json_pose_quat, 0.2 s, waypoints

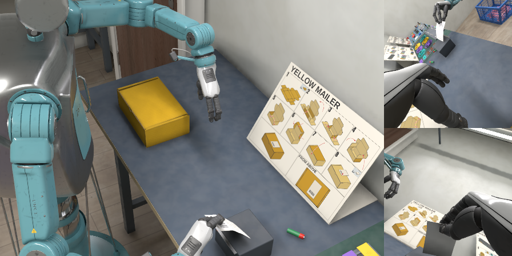R 462 -358 162, 58 69 -43, 44 18 88, 0, tips 15 40 124, 21 50 125, 4 54 125. L 508 72 182, 1 15 -99, -25 96 14, 82, tips 15 2 125, 21 -95 125, 5 -96 126. Base. Camera 302 -1174 1214, 10 74 -66, 99 -13 0
{"right": {"position": [0.462, -0.358, 0.162], "rotation": [0.126, 0.377, 0.758, 0.517], "gripper": 0.000, "thumb": [0.015, 0.040, 0.124], "index": [0.021, 0.050, 0.125], "middle": [0.004, 0.054, 0.125]}, "left": {"position": [0.508, 0.072, 0.182], "rotation": [0.013, -0.128, 0.989, 0.072], "gripper": 0.082, "thumb": [0.015, 0.002, 0.125], "index": [0.021, -0.095, 0.125], "middle": [0.005, -0.096, 0.126]}, "base": [0.000, 0.000, 0.000]}

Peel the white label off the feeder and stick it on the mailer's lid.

{"right": {"position": [0.459, -0.311, 0.167], "rotation": [0.139, 0.397, 0.748, 0.514], "thumb": [0.017, 0.048, 0.121], "index": [0.021, 0.043, 0.122], "middle": [0.004, 0.053, 0.124]}, "left": {"middle": [0.005, -0.097, 0.126]}}
